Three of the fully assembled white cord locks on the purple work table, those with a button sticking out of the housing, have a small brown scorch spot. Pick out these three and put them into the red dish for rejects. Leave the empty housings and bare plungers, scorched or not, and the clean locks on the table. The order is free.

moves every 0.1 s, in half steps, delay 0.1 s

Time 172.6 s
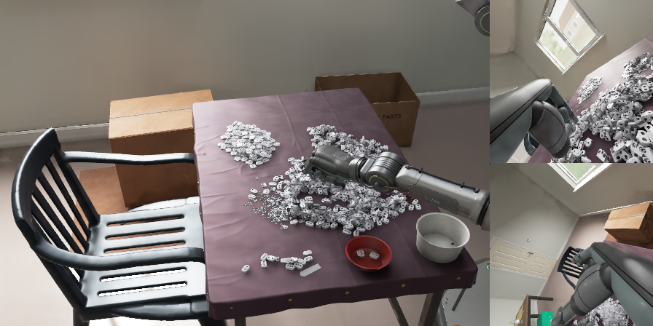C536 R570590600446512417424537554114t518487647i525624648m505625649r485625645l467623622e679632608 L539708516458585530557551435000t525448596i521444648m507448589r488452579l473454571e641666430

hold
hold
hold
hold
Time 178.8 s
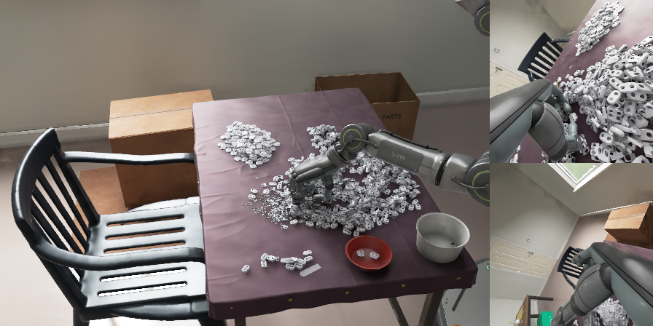C536 R570590600446512417424537554114t518487647i525624648m505625649r485625645l467623622e679633608 L535727513495598483596500472012t520466628i521423629m507448589r488452579l475454571e628664458

hold
Lt500499500i500501500
Lt500496500i500504500
Lt500495500
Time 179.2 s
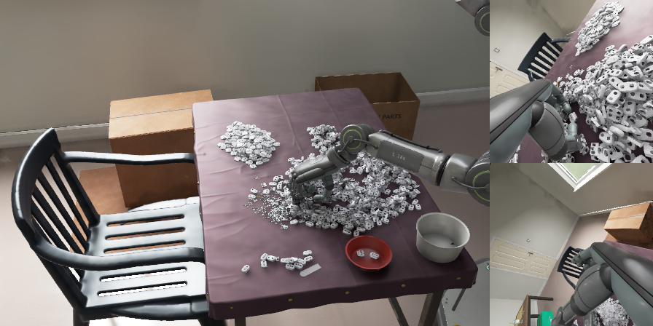C536 R570590600446512417424537554114t518487647i525624648m505625649r485625645l467623622e679633608 L535727513495598483596500472010t520465628i521424629m507448589r488452579l475454571e628664458

Li500505500
Li500505500
Li500505500
Lt500501499i500502499m500500499r500500499
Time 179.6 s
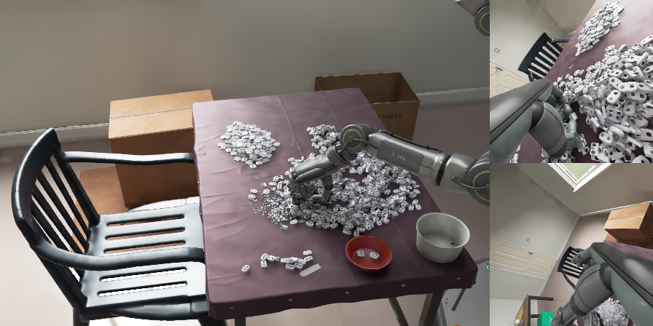C536 R570590600446512417424537554114t518487647i525624648m505625649r485625645l467623622e679633608 L535727513495598483596500472006t520462628i521428630m507449589r488452579l475454571e628664458

Lt501497498i501504498m500500497r500500497l500499497
Lt501496498i501505498m500500496r500500496l501500497
Lm500500496r500500496l501500497
Lm500500496r500500496l501499497
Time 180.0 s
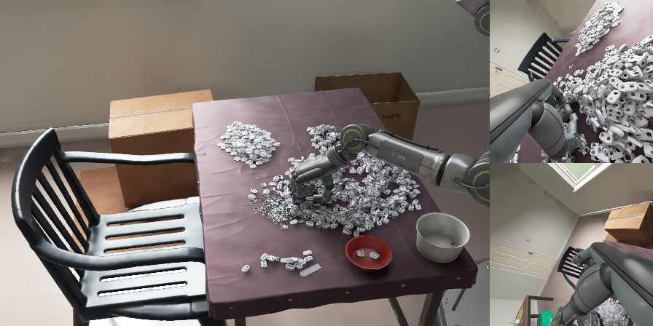C536 R570590600446512417424537554114t518487647i525624648m505625649r485625645l467623622e679633608 L535727513495598483596500472006t521463628i522429630m507449584r488452575l475454568e628664458

Lm500500496l500500497
Lm500500496r500500497l500500497
Lm500500496r500499497l500499497
hold
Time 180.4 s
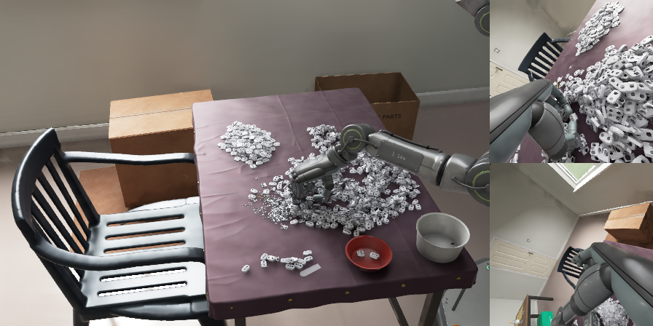C536 R570590600446512417424537554114t518487647i525624648m505625649r485625645l467623622e679633608 L535727513495598483596500472006t521463628i522429630m508448579r489452571l475453564e628664458

Lm500499498r500499498
Lr499499498l500499499
hold
hold
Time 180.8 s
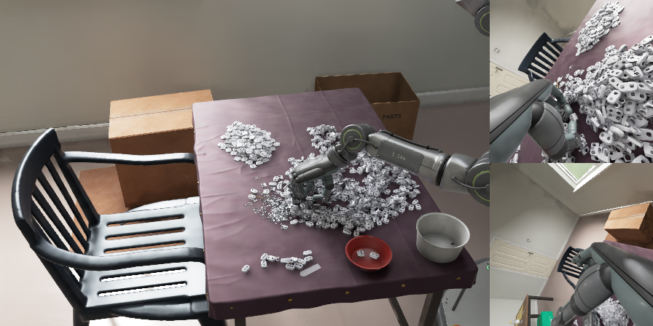C536 R570590600446512417424537554114t518487647i525624648m505625649r485625645l467623622e679633608 L535727513495598483596500472006t521463628i522429630m508447577r488451569l474451562e628664458

Lm500499499r500498499
hold
hold
hold
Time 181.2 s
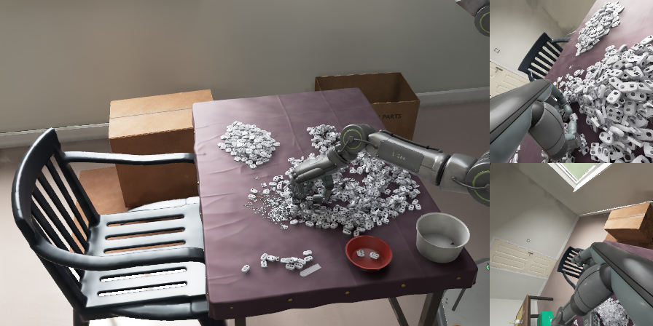C536 R570590600446512417424537554114t518487647i525624648m505625649r485625645l467623622e679633608 L535727513495598483596500472007t521463628i522429630m507447576r488449568l474451562e628664458

hold
hold
hold
hold
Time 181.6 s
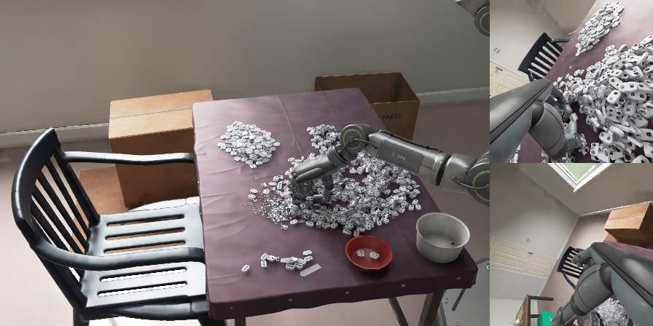C536 R570590600446512417424537554114t518487647i525624648m505625649r485625645l467623622e679633608 L535727513495598483596500472007t521463628i522429630m507447576r488449568l474451562e628664458

hold
hold
hold
hold
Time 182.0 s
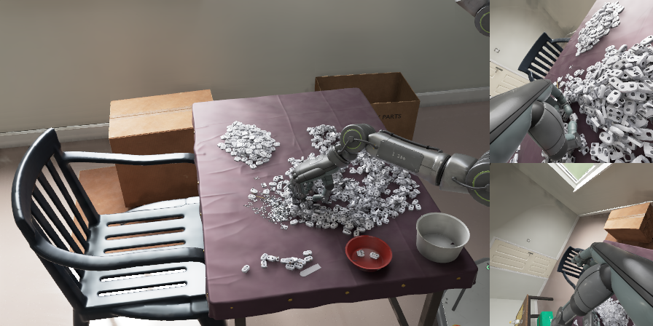C536 R570590600446512417424537554114t518487647i525624648m505625649r485625645l467623622e679633608 L535727513495598483596500472007t521463628i522429630m507447576r488449568l474451562e628664458

hold
hold
hold
hold
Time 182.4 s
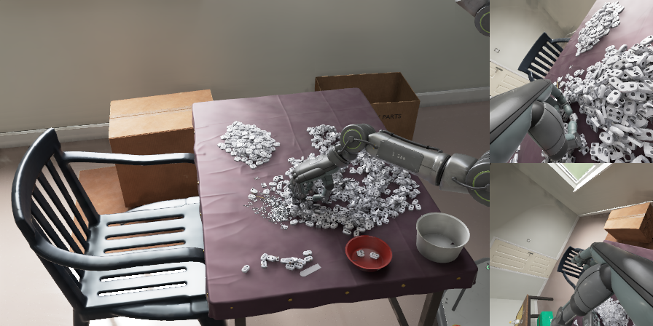C536 R570590600446512417424537554114t518487647i525624648m505625649r485625645l467623622e679633608 L535727513495598483596500472007t521463628i522429630m507447576r488449568l474451562e628664458

hold
hold
hold
hold
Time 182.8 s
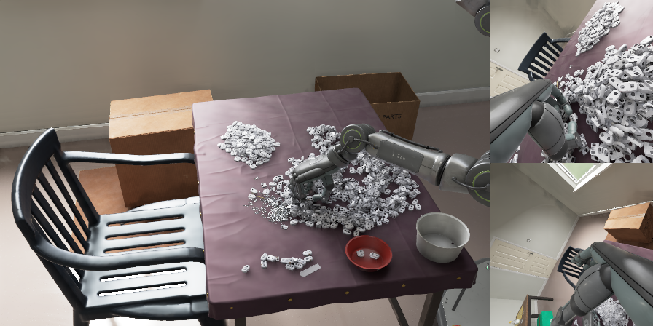C536 R570590600446512417424537554114t518487647i525624648m505625649r485625645l467623622e679633608 L535727513495598483596500472007t521463628i522429630m507447576r488449568l474451562e628664458

hold
hold
hold
hold
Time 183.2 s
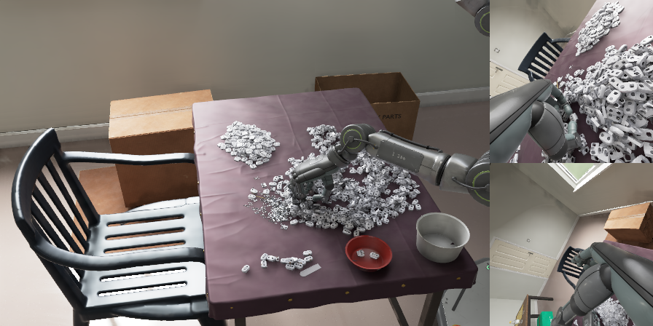C536 R570590600446512417424537554114t518487647i525624648m505625649r485625645l467623622e679633608 L535727513495598483596500472007t521463628i522429630m507447576r488449568l474451562e628664458

hold
hold
hold
hold
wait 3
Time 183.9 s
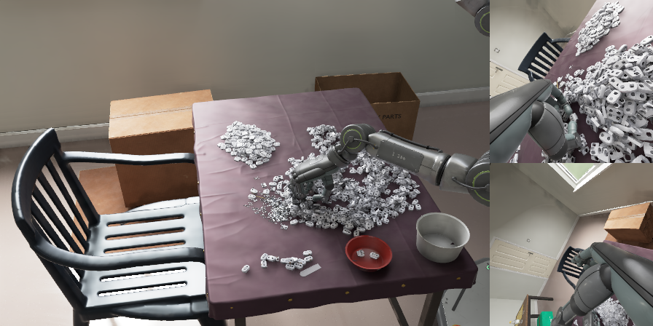C536 R570590600446512417424537554114t518487647i525624648m505625649r485625645l467623622e679633608 L535727513495598483596500472007t521463628i522429630m507447576r488449568l474451562e628664458

hold
hold
hold
hold
hold
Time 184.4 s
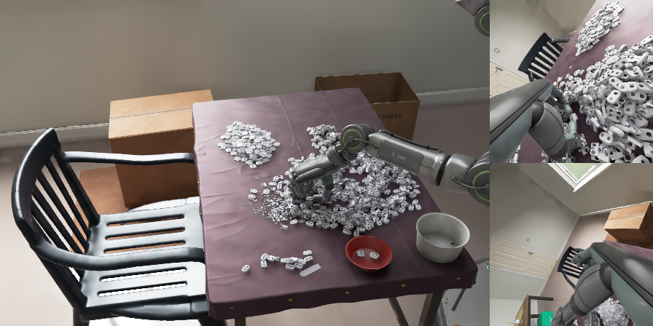C536 R570590600446512417424537554114t518487647i525624648m505625649r485625645l467623622e679633608 L535727513495598483596500472007t521463628i522429630m507447576r488449568l474451562e628664458

hold
hold
hold
hold
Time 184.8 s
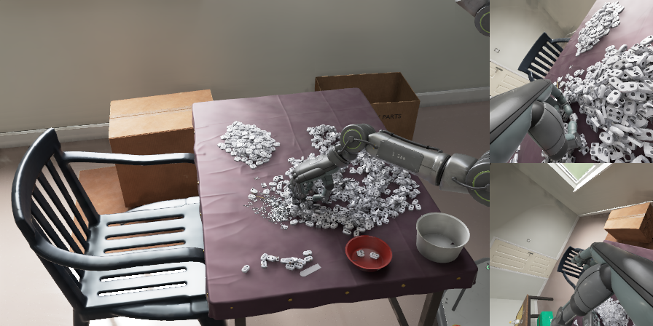C536 R570590600446512417424537554114t518487647i525624648m505625649r485625645l467623622e679633608 L535727513495598483596500472007t521463628i522429630m507447576r488449568l474451562e628664458

hold
hold
hold
hold
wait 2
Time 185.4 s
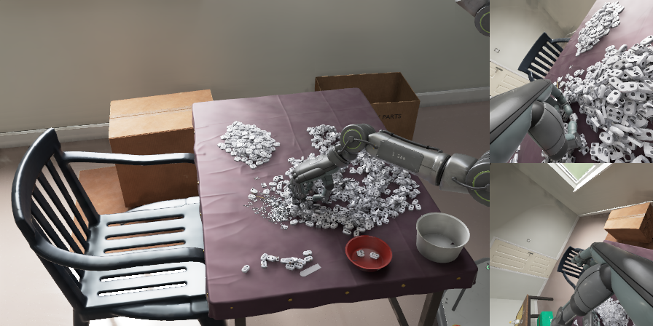C536 R570590600446512417424537554114t518487647i525624648m505625649r485625645l467623622e679633608 L535727513495598483596500472007t521463628i522429630m507447576r488449568l474451562e628664458

hold
hold
hold
hold
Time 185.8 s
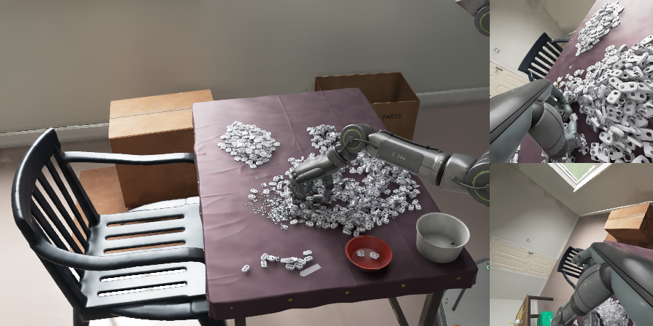C536 R570590600446512417424537554114t518487647i525624648m505625649r485625645l467623622e679633608 L535727513495598483596500472007t521463628i522429630m507447576r488449568l474451562e628664458

L502496501
L502492501
L502488501
L502482501
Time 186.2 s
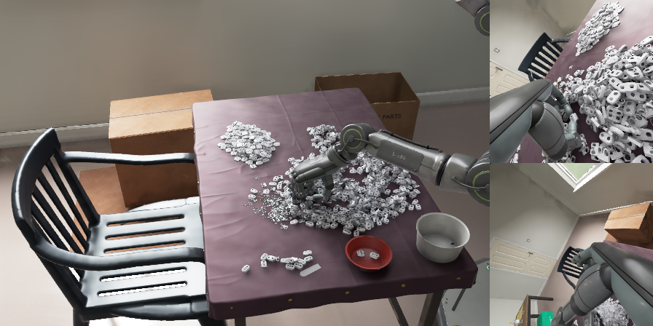C536 R570590600446512417424537554114t518487647i525624648m505625649r485625645l467623622e679633608 L535726513495598483596500472007t521463628i521429630m507447576r488449568l474451562e628664458

L502478499
L502472499
L504466493
L509460482
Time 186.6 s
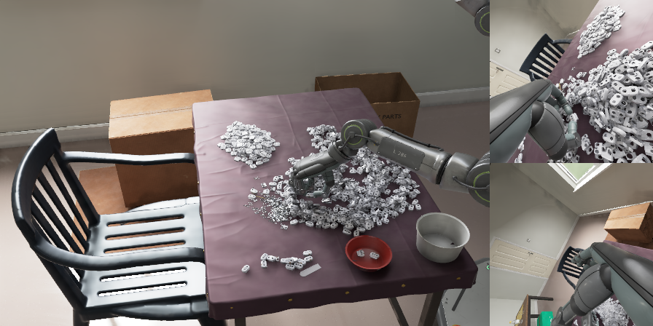C536 R570590600446512417424537554114t518487647i525624648m505625649r485625645l467623622e679633608 L536722513495599483596500472007t521463628i521429630m507447576r488449568l474451562e628664457

L522456456499504502500
L536456431496510507500
L545464413494520513500
L548474408491528518500
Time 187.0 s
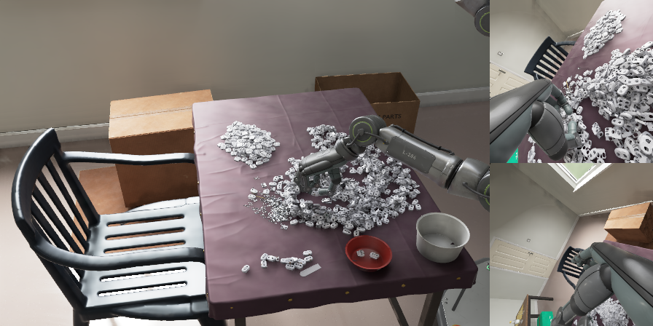C536 R570590600446512417424537554114t518487647i525624648m505625649r485625645l467623622e679633608 L540715503491598482595503468007t521463628i521429630m507447576r488449568l474451562e635666448

L548484409490534522500
L547490413487536523500
L546494417487536523500
L544498417487538525500
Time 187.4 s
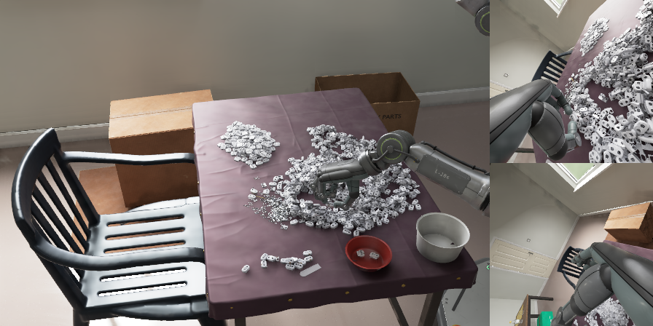C536 R570590600446512417424537554114t518487647i525624648m505625649r485625645l467623622e679632608 L547713489474594479585512449007t521463628i521429630m507447576r488449568l474451562e649668431

L546500417489538524500
L546504415489538524500
L547508411489536524500
L548514409490532522500
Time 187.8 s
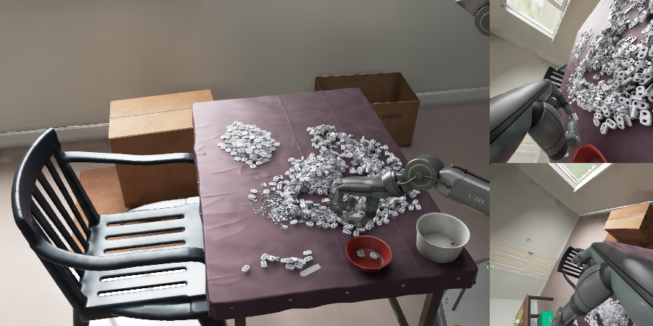C536 R570590600446512417424536554114t518487647i525624648m505625649r485625645l467623622e679632608 L554713474457588480569519430007t521463628i521429630m507447576r488449568l474451562e661664414

L544520415493524517500
L539522428495516511500
L526522449
L516518471
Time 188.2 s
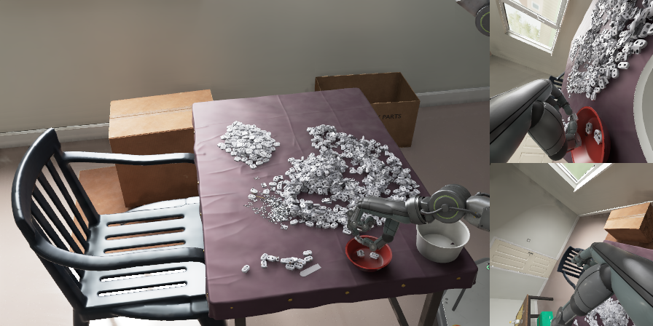C536 R570590600446512417424536554114t518487647i525624648m505625649r485625645l467623622e679632608 L560717462448583482559521422007t521463628i521429630m507447576r488449568l474451562e670659401

hold
hold
hold
hold
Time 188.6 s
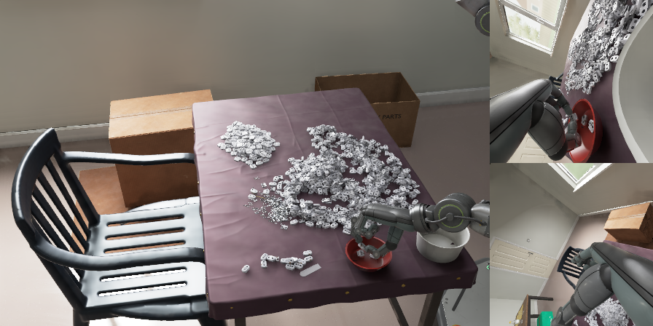C536 R570590600446512417424537554114t518487647i525624648m505625649r485625645l467623622e679632608 L561718460447583483559521422007t521463628i521429630m507447576r488449568l474451562e671659400

hold
L502502501t500497499i500503499
L502504501t500499500i500501500
L502506501t500501500i500499500
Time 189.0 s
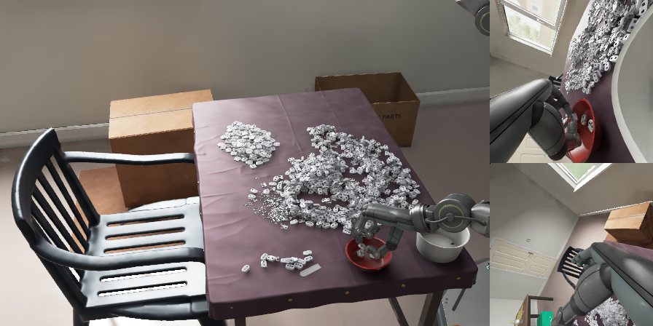C536 R570590600446512417424537554114t518487647i525624648m505625649r485625645l467623622e679632608 L561719460448583482559521422007t521463628i521429630m507447576r488449568l474451562e671659401

L502504501
L502504501t500502500i500498500
L502500501t500504500i500494500m500501505r500502503l500501502
L504486501t499507500i499491499m500500507r500503504l500500504
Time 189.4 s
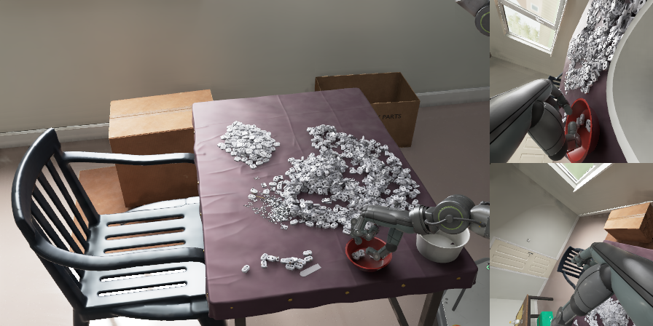C536 R570590600446512417424537554114t518487647i525624648m505625649r485625645l467623622e679632608 L561720460448583482559521422010t521465628i521426630m507447578r488450569l474451563e671659401

L506464500t499507501i499492499m500500507r500503505l500501504
L515432498t500503500i499495500m500501506r500501507
L526408495m500501505l500500502
L541390495r500499504l500500502
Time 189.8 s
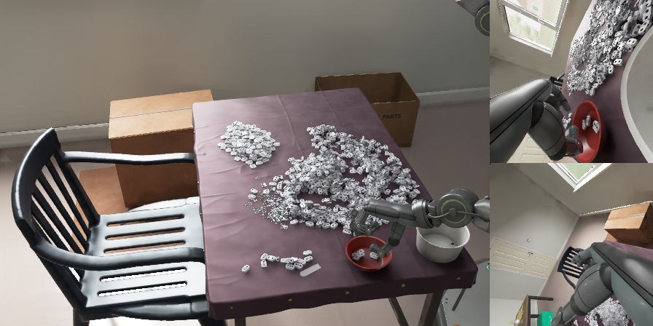C536 R570590600446512417424537554114t518487647i525624648m505625649r485625645l467623622e679632608 L563711460448583482559521422019t520471628i520418630m507448587r488453577l474452567e672657398

L554386494
L558396493l500500502
L554410492
L539434494l501500501
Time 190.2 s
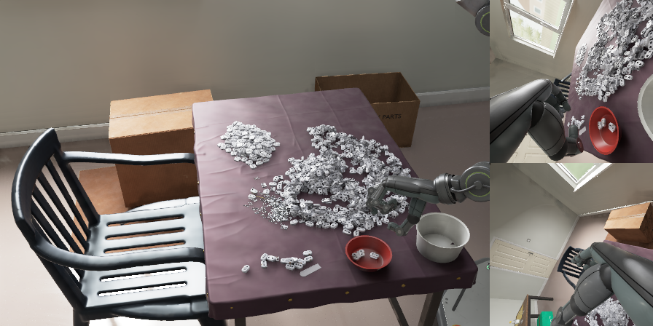C536 R570590600446512417424536554114t518487647i525624648m505625649r485625645l467623622e679632608 L571693459447583483559521422019t520470628i520418630m507448588r488452578l474452569e678653391

L526456497l501501501
hold
L506490500
Ll500501501
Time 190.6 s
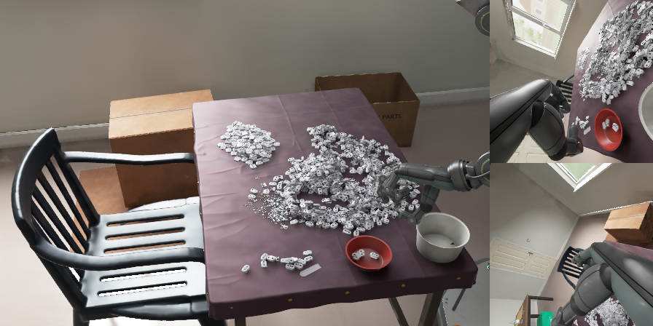C536 R570590600446512417424537554114t518487647i525624648m505625649r485625645l467623622e679632608 L574687459448583483559521422019t520470628i520418630m507448588r488452578l474453570e679652390

hold
hold
hold
hold
